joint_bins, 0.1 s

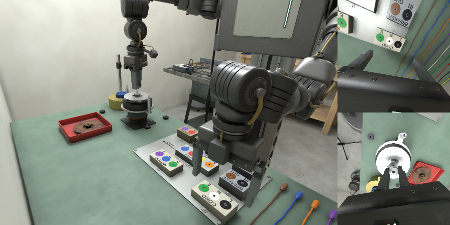R joints 105 48 -121 118 -68 -1 -136, 451 -340 1026, 1 0 -100, 92 39 1, 23. L joints 43 -9 0 67 -20 -111 24, 640 153 959, 0 0 -100, 0 100 0, 110. Torso joints 862. Base. Camera 956 278 1253, -69 -60 -40, -67 74 3

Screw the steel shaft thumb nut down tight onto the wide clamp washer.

127 128 128 127 129 127 128 1 128 128 128 128 128 128 128 255 128 128 128 128
